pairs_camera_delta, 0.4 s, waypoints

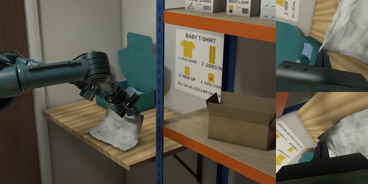R -7 86 1710, 46 46 76, -66 75 -6, 2. L -145 23 1889, 63 46 63, -46 87 -17, 2. Base. Camera 754, -1 -95 -31

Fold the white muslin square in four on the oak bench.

R: position x=+30 y=-4 z=+24 rotation rx=+0.0 ry=+0.0 rz=-0.1 | L: position x=+30 y=-5 z=+24 rotation rx=-0.4 ry=-0.1 rz=-0.3 grip=-2
